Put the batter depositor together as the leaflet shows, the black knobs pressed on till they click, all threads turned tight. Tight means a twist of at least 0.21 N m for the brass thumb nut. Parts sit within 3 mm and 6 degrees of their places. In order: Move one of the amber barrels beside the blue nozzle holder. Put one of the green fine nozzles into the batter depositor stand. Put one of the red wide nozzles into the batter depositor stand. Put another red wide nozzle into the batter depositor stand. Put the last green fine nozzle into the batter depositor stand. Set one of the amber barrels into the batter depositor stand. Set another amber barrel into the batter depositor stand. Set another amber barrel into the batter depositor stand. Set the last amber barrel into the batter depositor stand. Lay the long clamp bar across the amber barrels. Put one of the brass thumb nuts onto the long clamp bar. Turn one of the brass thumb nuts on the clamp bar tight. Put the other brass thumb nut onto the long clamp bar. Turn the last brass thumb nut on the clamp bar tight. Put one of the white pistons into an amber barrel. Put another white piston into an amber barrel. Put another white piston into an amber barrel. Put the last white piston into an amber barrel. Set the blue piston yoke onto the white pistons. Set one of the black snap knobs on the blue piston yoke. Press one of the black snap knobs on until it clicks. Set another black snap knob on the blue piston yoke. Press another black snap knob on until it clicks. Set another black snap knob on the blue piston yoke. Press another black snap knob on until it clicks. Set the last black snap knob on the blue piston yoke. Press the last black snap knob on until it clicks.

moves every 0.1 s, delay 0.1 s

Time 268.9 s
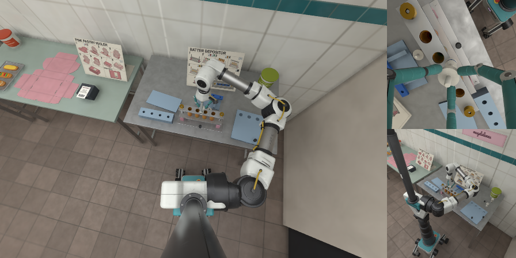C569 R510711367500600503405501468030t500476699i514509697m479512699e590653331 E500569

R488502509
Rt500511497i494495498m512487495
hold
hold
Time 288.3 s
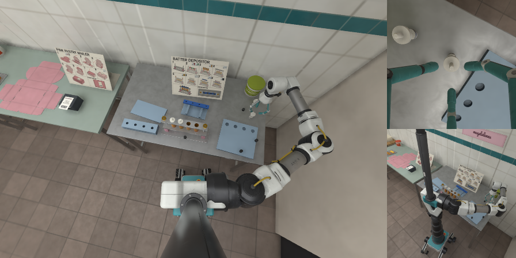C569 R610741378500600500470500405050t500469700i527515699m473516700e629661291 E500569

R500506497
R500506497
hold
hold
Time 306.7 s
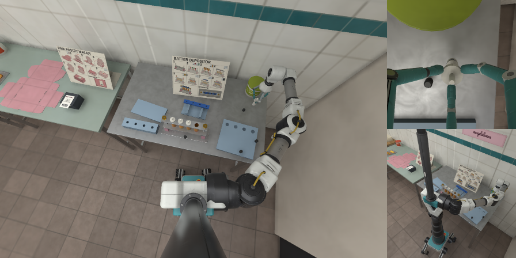C569 R617747404500600500568500426031t500479699i519512699m482511698e611665314 E500569

R435474482
R430478480i487490495e505491497
R430478479t500512496i485489494m514492495e502493499
R430478477t500514495i482488493m517491494e500493501
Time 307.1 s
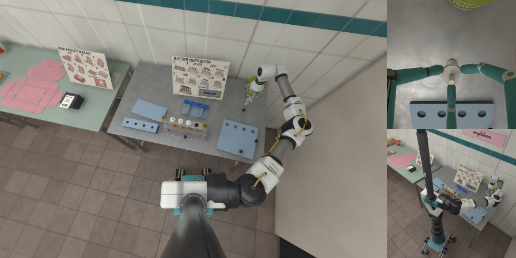C569 R597739399501600501568500426031t500479699i519512699m482511698e615662311 E500569

R431478475t500516495i480487492m519490493
R432477474t500513497i483488494m515491495
R433477472t500510497i487490495m511493496
R433477470
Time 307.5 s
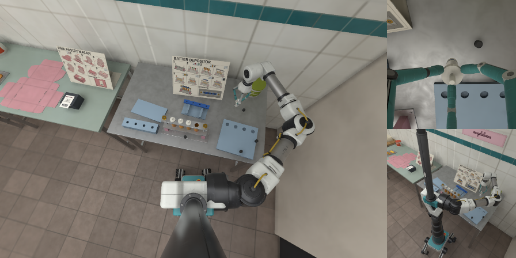C569 R575732392501600501568500426030t500479698i519512699m482511698e615659311 E500569

R435477468t500510497
R436477467m512493496
R437477465
R437477464
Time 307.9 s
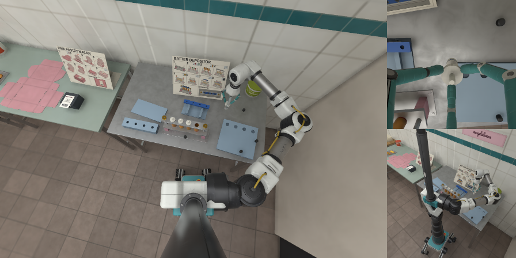C569 R554725382501600501568500426031t500479698i520512699m482511698e612658314 E500569

R438477462
R439477461
R440477459
R440478458e478491517
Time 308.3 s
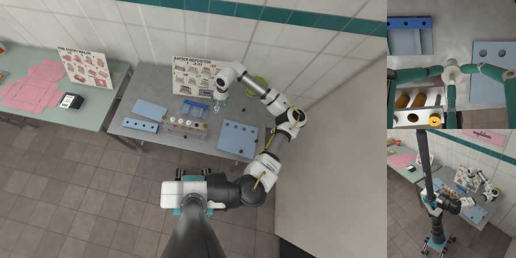C569 R534718370501600501568500426031t500479698i520512699m482511698e607656319 E500569

R441479456
R443482455
R446489455499500501500
R452498458
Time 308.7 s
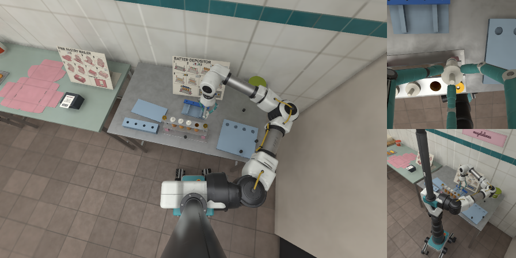C569 R515712356501600501568500426031t500479698i520512699m482511698e598653326 E500569

R463503466
R474504475
R485503485499500501500
hold
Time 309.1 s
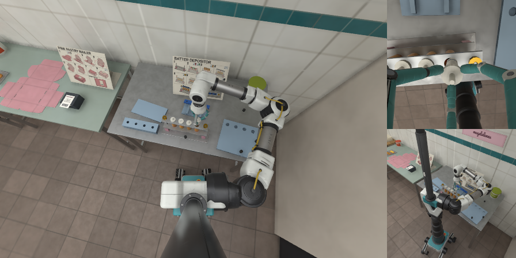C569 R504712346500600500567500426031t500479698i520512699m482511698e590654331 E500569

hold
hold
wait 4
R499499500
hold
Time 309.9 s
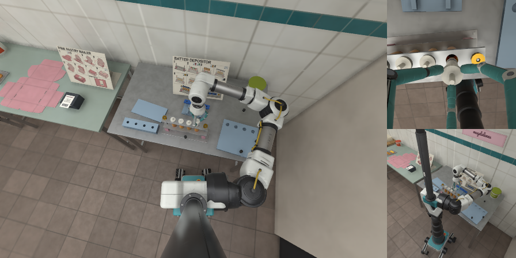C569 R503713345499600499568500426031t500479698i520512699m482511698e590654331 E500569

hold
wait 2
R499503500
R500506502
R500511502
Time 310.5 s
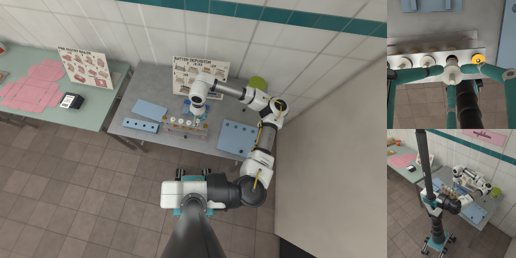C569 R503713345499600499568500426031t500479698i520512699m482511698e590654331 E500569

R499514501
R499520499
R499525499
R499528499
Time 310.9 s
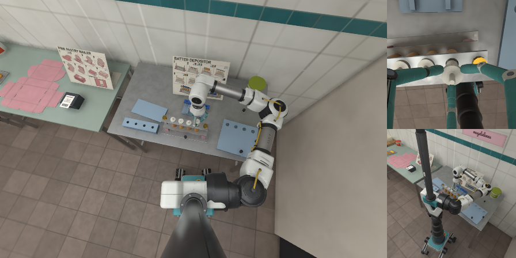C569 R503718346499600499568500426031t500479698i520512699m482511698e590657331 E500569

R499528498
R499524498
R499517499
R499509499
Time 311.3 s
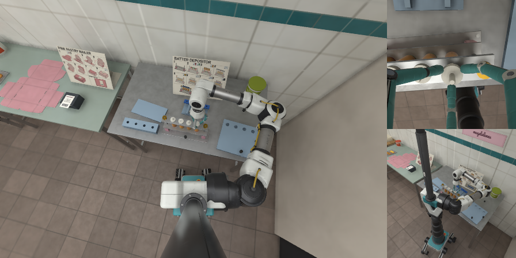C569 R503727346499600499568500426031t500479698i520512699m482511698e590662330 E500569

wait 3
Rt500505499i493496498m506496498
Rt500501500i499500500m500500501
Rt500499500i501500500m499500500
Rt500498500i501501500m499501500
Rt500498500i502501500m498501500
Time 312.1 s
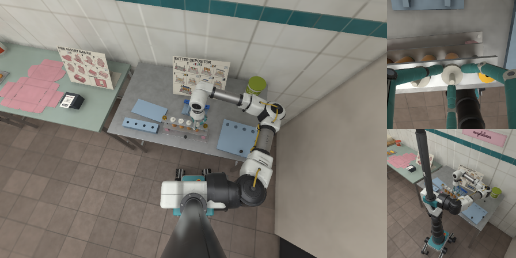C569 R503729346499600499568500426034t500477699i521513699m481511699e590663330 E500569

Rt500498500i502501500m498501500
Rt500495500i505503500m495503500
Rt500495500i506503500m495503500
Rt500496501i506503501m496502501
Rt500498501i505502501m498501501
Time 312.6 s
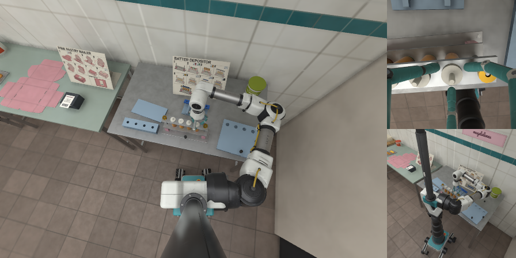C569 R503729346499600499568500426046t500471699i526515699m475515699e590663330 E500569

hold
Rt500499500m499500500
R499496499
R499490499
R499478501t500495500i505503500m496503500
R499465504501501499500i502502500
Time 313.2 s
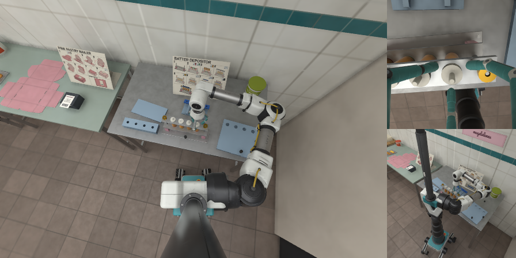C569 R503729346499600499568500426051t500469700i530517700m473515700e590662330 E500569

R499463513501505499500i500501500
R498472524501513499500
R499490534500520499500i499499500m499500500
R499505542500524500500
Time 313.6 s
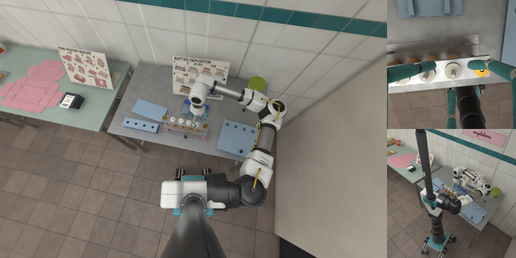C569 R504718350500600500564500423059t500464700i531519700m470518700e589657331 E500569

R499519546500525500500
R499529547501525500500
R499536547501525500500
R499540547501525500500
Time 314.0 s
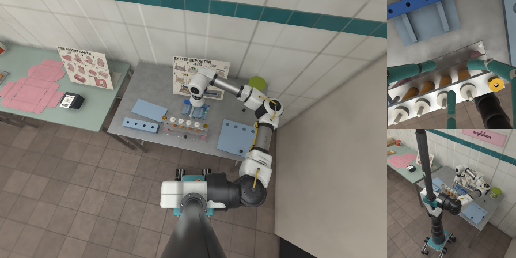C569 R503723364500600499540499409059t500464700i531518700m469518700e585659333 E500569

R500542548501525500500
R500542548501525500500
R500542548501525500500
R499542548502525500500
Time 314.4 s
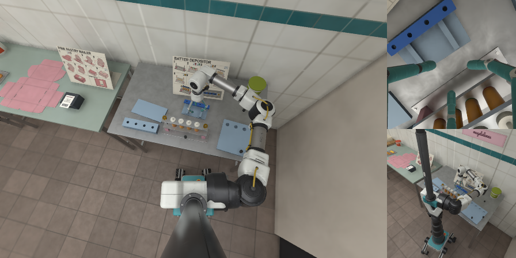C569 R504736380500600499513499401059t500464700i531518700m469518700e579665334 E500569

R499541546502525500500
R499539543502523499500
R500533536501520500500
R500524526501515500500
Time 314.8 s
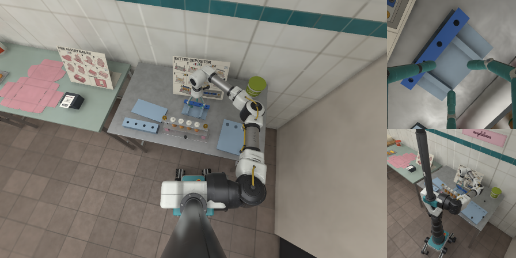C569 R504750395500600499485499401059t500464700i531518700m469518700e570671336 E500569

R500515516501509500500
hold
hold
R499499500501501500500
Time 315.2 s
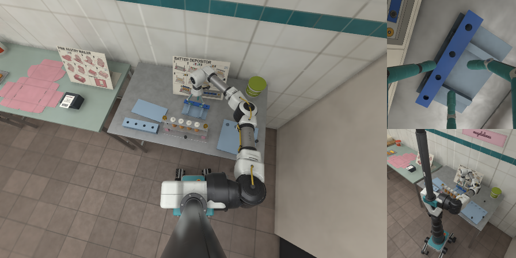C569 R504757403500600499472499404059t500464700i531518700m469518700e563673337 E500569

hold
hold
R499503500
R498508501
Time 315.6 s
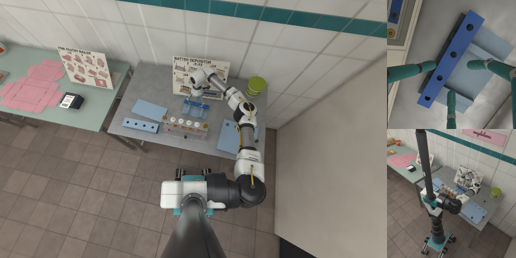C569 R504757403500600500471500404059t500464700i531518700m469518700e564673337 E500569

R498515502
R498519502501501500500
R499518500
R500515499
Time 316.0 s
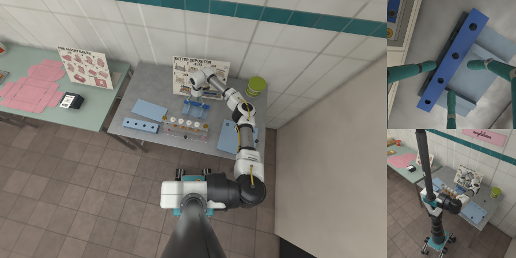C569 R504761404500600500471500404059t500464700i531518700m469518700e562675337 E500569

R500508499
hold
hold
Rt500503500i497498500m503499500
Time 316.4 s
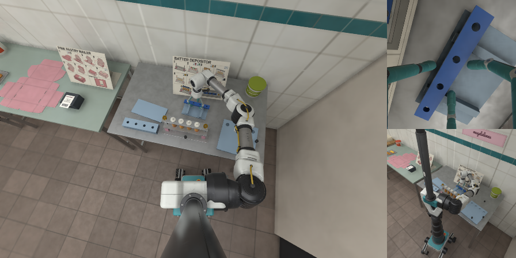C569 R504765404500600501471500404059t500464700i531518700m469518700e561677336 E500569

Rt500508500i492496500m508496500
Rt500512500i489494500m511494500
R499499499t500512500i489494500m511494500
Rt500503500i495497500m505497500
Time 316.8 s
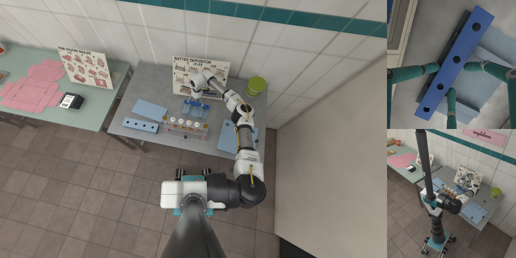C569 R504765404500600501471501404043t500472700i524514700m476514700e561677336 E500569

Rt500504498i497497498m503496498
Rt500508497i492493496m507493496
Rt500510497i491492496m509492496
Rt500512497m509492497
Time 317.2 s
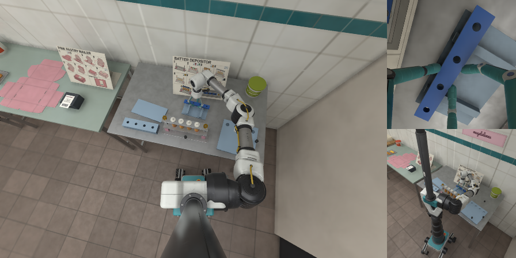C569 R504765404500600501471501404035t500474699i519512699m481513699e561677336 E500569

Ri493492498
Rt500511498i494492498m506492498
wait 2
R499492498t500511497i494491498m505491498
R498484496
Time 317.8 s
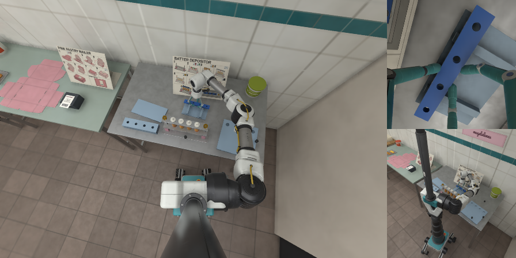C569 R504765404500600501471501404034t500474700i518512699m482512699e561677336 E500569

R495471488499499499500
R491461477i491494497m509494497
R487453465
R483450455500498500500
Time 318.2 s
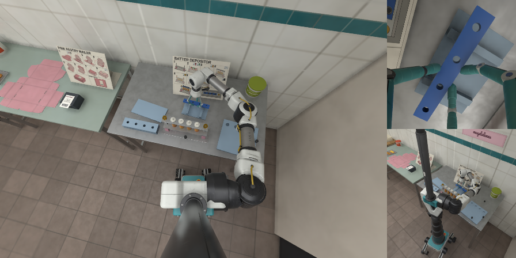C569 R502756400500600500471500404033t500474699i516512699m483512699e564674336 E500569

R482448450i495493497m507491497
R481449448499498500500
R481449448499498500500i496492498m505491498
R481449447i494493498m506493498
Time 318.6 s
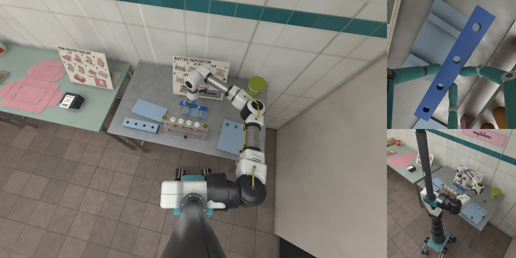C569 R497740385500600501473501404031t500474699i515512698m484512698e571668336 E500569

R480448447499498500500
R480450447e502477502
R480455444499498499500
R479464442499498499500
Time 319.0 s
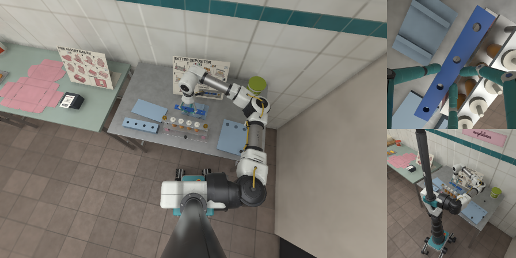C569 R491724368500600501475501403031t500474699i515512698m484512698e573661337 E500569

R478479440500498499500
R479493443500498500500
R483501453
R488504466500499500500
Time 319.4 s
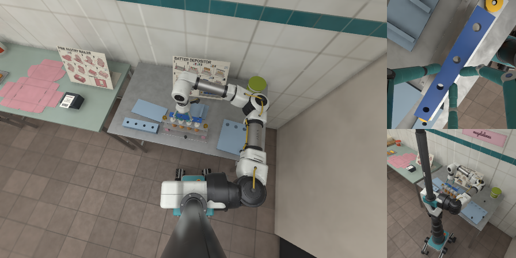C569 R484717350500600502477502403031t500474699i515512698m484512698e571657338 E500569

R493502480
R496501490
hold
hold
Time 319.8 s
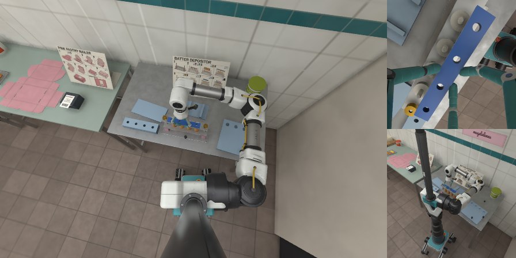C569 R482718343500600502478502403031t500474699i515512698m484512698e569658338 E500569

hold
R500500505
R502502510501500500500
R503503515
R503503516502500500500
